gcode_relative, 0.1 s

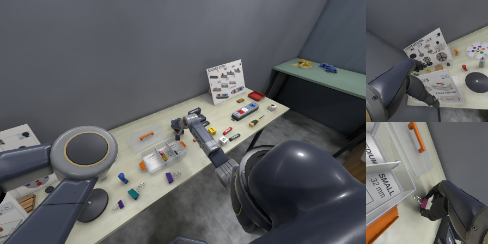R 617 -374 15, 13 -32 -94, 93 38 0, 16, tips 15 25 125, 15 68 126, 6 43 74, -10 40 66, -21 39 59. L 433 319 374, 0 0 -100, -94 -34 0, 96, tips 15 12 123, 21 -106 124, 4 -106 125, -13 -107 122, -28 -104 102. Base. Camera 102 -48 669, 60 -42 -68, -57 -82 0

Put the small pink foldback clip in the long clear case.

T1 G91 G1 X0.0 Y0.0 Z0.0 A0.0 B0.0 C0.0 S0.4
T1 M100 (index) 0.0 -1.1 -0.2
